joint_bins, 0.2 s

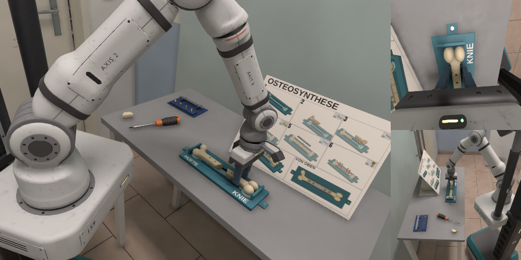R joints -33 36 112 0 33 62, 477 265 40, -1 -1 -100, -49 -87 1, 32. Torso joints 544. Base. Camera 434 -363 596, -15 82 -56, 96 26 12

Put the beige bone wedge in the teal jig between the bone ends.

120 116 135 127 131 127 74 128 128 128 128
